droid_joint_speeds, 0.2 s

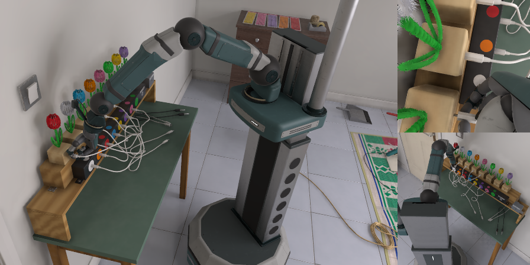R joints 9 57 76 25 154, 766 -111 245, 84 13 -53, -48 -28 -83, 1, tips 13 35 105, 19 58 109, 7 45 63. Torso joints 730. Base. Camera 877 855 1040, -44 -68 -59, -86 50 7

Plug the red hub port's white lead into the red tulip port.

[0.01, -0.11, 0.31, -0.35, -0.47, 0.87, 0.010, -0.030, 0.008, -0.005, 0.039, -0.005, 0.000, -0.002, 0.022, 0.000, 0.000, 0.000, 0.00]
